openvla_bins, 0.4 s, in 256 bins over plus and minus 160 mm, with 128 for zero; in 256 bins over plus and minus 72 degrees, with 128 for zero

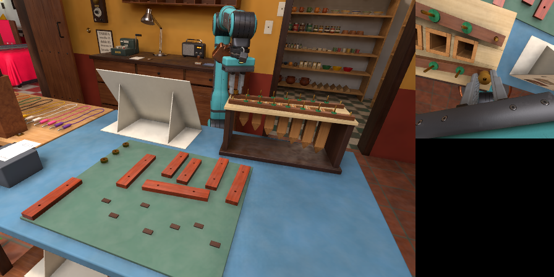R 107 -186 871, -4 88 46, -96 8 -25, 22. Base. Camera 1248, 4 -88 -47

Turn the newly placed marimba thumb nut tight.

128 128 128 128 128 128 87 128 128 128
